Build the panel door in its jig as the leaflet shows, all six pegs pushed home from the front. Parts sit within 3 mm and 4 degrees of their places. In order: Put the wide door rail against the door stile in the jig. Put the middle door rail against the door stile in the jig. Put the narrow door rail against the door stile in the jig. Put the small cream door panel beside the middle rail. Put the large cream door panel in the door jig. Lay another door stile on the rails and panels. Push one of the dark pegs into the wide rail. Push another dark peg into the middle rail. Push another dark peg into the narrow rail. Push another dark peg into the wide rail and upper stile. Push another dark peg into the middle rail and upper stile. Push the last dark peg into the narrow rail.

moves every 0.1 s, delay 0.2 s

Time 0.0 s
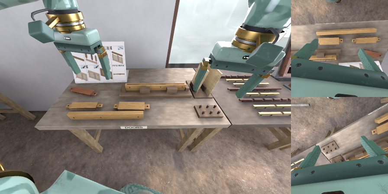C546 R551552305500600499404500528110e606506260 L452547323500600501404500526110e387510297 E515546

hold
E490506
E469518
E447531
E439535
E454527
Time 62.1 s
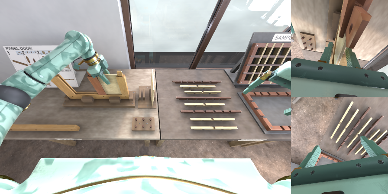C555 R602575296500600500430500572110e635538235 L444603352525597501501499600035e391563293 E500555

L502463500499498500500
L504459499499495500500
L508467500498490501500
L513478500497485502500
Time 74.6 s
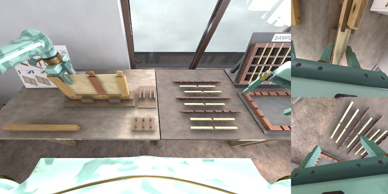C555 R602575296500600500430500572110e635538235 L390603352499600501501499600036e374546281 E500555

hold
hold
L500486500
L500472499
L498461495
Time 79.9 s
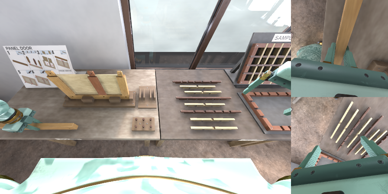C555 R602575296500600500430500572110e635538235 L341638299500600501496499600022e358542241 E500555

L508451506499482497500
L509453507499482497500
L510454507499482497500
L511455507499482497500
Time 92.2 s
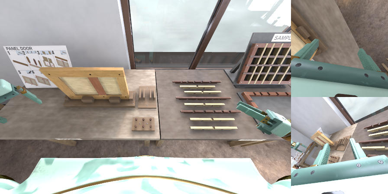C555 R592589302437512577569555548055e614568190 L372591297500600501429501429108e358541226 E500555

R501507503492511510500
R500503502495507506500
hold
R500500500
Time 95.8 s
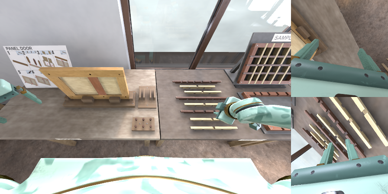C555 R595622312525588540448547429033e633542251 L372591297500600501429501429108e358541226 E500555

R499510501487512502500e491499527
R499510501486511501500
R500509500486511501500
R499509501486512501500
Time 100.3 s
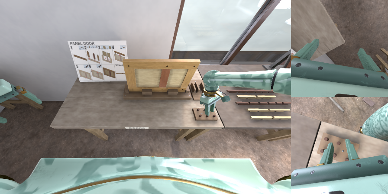C555 R594636315525587456413500451033e611546290 L372591297501600501429501429108e358541226 E500555

B498511500
B499507500
hold
hold
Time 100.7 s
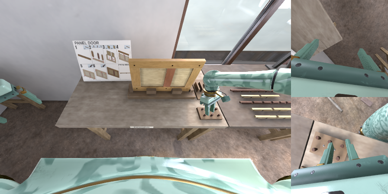C555 R594636315525587456413500451033e611546289 L372591297501600501429501429108e358541226 E500555

hold
hold
hold
R498508500
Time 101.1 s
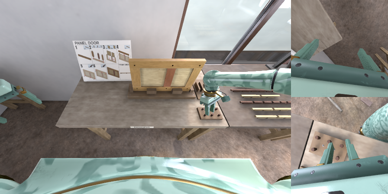C555 R594636315525587456413500451033e610546289 L372591297500600501429501429108e358541226 E500555

R498516501
R498518501
R499517500501501500500
R500512500
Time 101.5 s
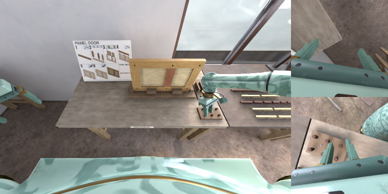C555 R594642315525586456413500451033e608549291 L372591297500600501429501429108e358541226 E500555

R499506500
hold
hold
R500500500500500500467
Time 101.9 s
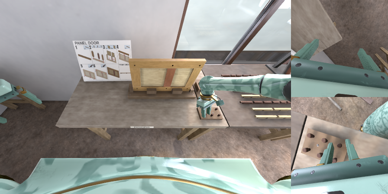C555 R594645315524587457413500451033e607551291 L372591297500600501429501429108e358541226 E500555

hold
hold
hold
hold
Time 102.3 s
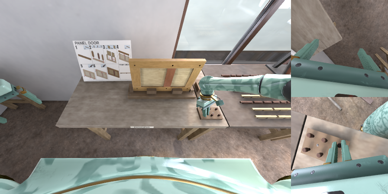C555 R594645315524587457413500451012e607552291 L372591297501600501429501429108e358541226 E500555

hold
R501488499
R499476500501500500500
R492475502505503503500
R484480504509506506500
R478486505512507508500
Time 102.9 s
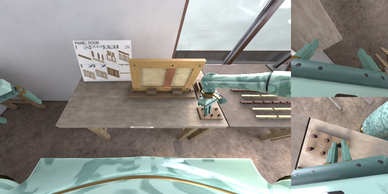C555 R592638316522589460412501453012e611546289 L372591297501600501429501429108e358541226 E500555

R474491506513508508500
R469493508514508508500
R465495508514508508500
R462497508514508509500
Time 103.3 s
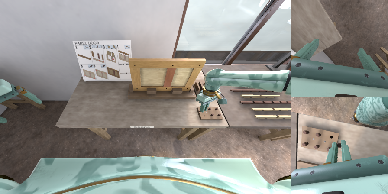C555 R578633319506598479406498465012e616543284 L372591297501600501429501429108e358541226 E500555

R460498508514508509500
R457500509514508508500
R455501510514508508500e493503508
R454502510514507509500
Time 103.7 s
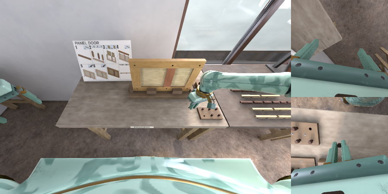C555 R563632323494600498403494475012e615545284 L372591297500600501429501429108e358541226 E500555

R452502510514507509500
R452503511514508508500
R451503512514508508500
R451504512514508509500
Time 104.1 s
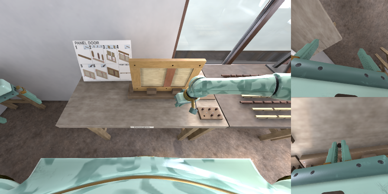C555 R542633328483597520402486484012e609549290 L372591297500600501429501429108e358541226 E500555

R451504513514508509500
R453504514515508508500
R454504514515508508500
R456504515515508508500e469531505
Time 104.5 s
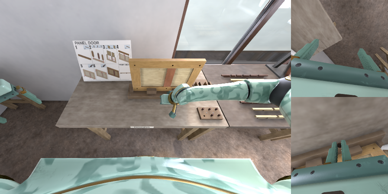C555 R521635334476588542403477492012e599560295 L372591297500600501429501429108e358541226 E500555

R458503515515508508500e467530503
R460502516515508508500e467531499
R463502516514508508500e467530496
R467502517514508508500e468528494
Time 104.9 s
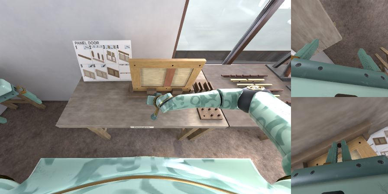C555 R502636341472573562406466498012e584574297 L372591297500600501429501429108e358541226 E500555

R471502518515508508500e468525493
R476500518515508508500
R480499517513508507500
R486499514510506505500
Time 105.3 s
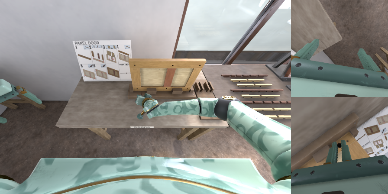C555 R489637349473555579411455500012e571585294 L372591297500600501429501429108e358541226 E500555

R492499509508504503500
R497500505
R499500501501501501500
hold
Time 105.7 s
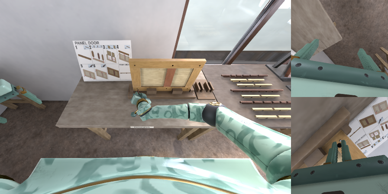C555 R484637354475543587413450500012e564589292 L372591297501600501429501429108e358541226 E500555

hold
R497507505500500499500
R495512510500501498500
R496509511
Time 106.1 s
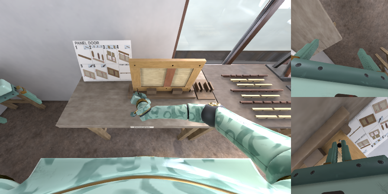C555 R483638355476544587413450501012e562589292 L372591297500600501429501429108e358541226 E500555

R498503510e493495505
R500500511
R501500513
R500499514
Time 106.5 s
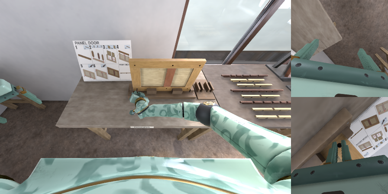C555 R482641360477544587413451502012e558588293 L372591297500600501429501429108e358541226 E500555

R500499513
R500500509
R501500506
hold
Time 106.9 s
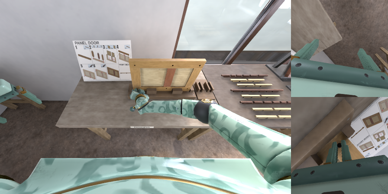C555 R482641365477544587413451502012e556586294 L372591297501600501429501429108e358541226 E500555

R501499502
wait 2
R501500501
R501500500
hold
R501500500500500500510
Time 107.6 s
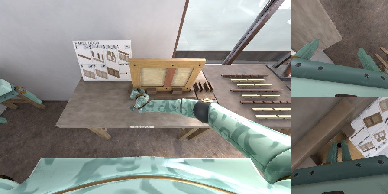C555 R482641366477544587413451501012e556586294 L372591297501600501429501429108e358541226 E500555

hold
R500499500
hold
hold
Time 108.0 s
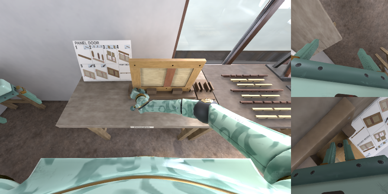C555 R482641366477544587413451501022e556586294 L372591297501600501429501429108e358541226 E500555

hold
R501500487499500500500e506501499
R503500473498499500500e514504496
R511501466493498498500e525502496
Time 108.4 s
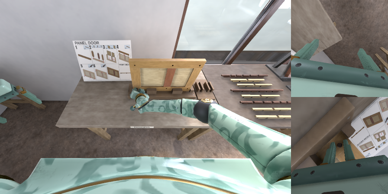C555 R483641363477544587413451502022e557586294 L372591297501600501429501429108e358541226 E500555

R521502463487497496500e534497499
R529501465484496496500e540491501
R535501468483495496503e542486501
R541500471482495495500e545480501
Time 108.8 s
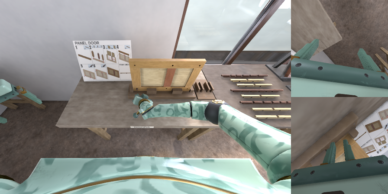C555 R491641348475559577411455506022e571585293 L372591297501600501429501429108e358541226 E500555

R545499474482495495500e545476499
R548498478483496495500e544473497
R550498481484496496500e542470495
R552498483484496496500e541468492
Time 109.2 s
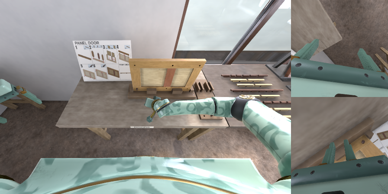C555 R512640335475580555407464510025e590576292 L372591297501600501429501429108e358541226 E500555

R552498485484496496503e537468489
R553498487485496496500e534469487
R553497488485496496503
R553497490485496496500
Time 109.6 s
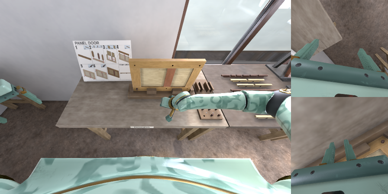C555 R532639329477590536405471512028e607562287 L372591297501600501429501429108e358541226 E500555

R554496491485496496500
R554496491484496496500
R554497492484496496503
R554497493484496495500
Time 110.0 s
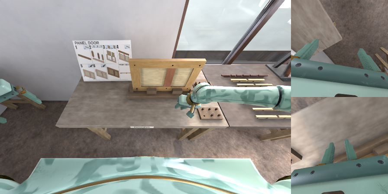C555 R558638324481598511403480511032e618552280 L372591297501600501429501429108e358541226 E500555

R554497493484495495500
R553497494483495496500
R552497494483496496500
R548497494483495495500
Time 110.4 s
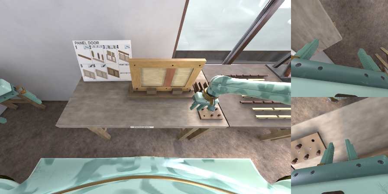C555 R579637321486598489401487509032e622548275 L372591297501600501429501429108e358541226 E500555

R543499494483495495500
R537500494483495495500
R531500494484496495500e485502519
R522500496487497496500
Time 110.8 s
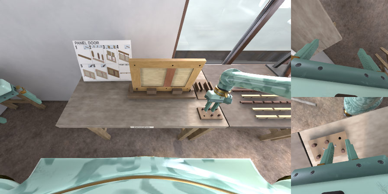C555 R598636318494593463400495504032e619548279 L372591297500600501429501429108e358541226 E500555

R514500497491497497500
R507500497
hold
hold
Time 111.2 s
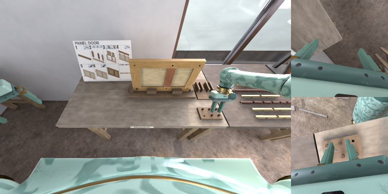C555 R605637316499587450400499500032e615550284 L372591297501600501429501429108e358541226 E500555

hold
R499507498500501499500
R498515496
R499517496
R500516498
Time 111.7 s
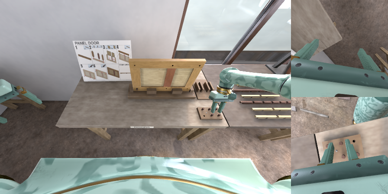C555 R605639316500587450400500501032e614551285 L372591297501600501429501429108e358541226 E500555

R500511499
R500506500500501500468
R500503500
hold
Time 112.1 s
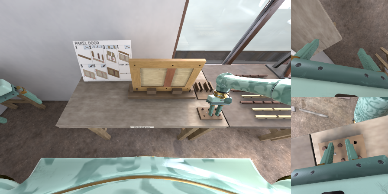C555 R605645315500587450400501502032e612555285 L372591297500600501429501429108e358541226 E500555

R500501499
hold
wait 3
R500488499
R499475500501499500500
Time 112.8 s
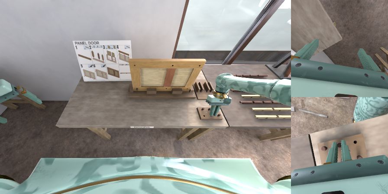C555 R605645315499587450400501502012e612555285 L372591297501600501429501429108e358541226 E500555

R495472504507499499500
R489474507513498498500
R484479509516498498500
R480483510517498498500
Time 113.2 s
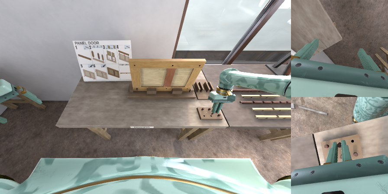C555 R602635317502592460400502500012e619547280 L372591297501600501429501429108e358541226 E500555

R477487512517498498500
R474489514518498498500
R471491514518497498500
R469493515518497498500
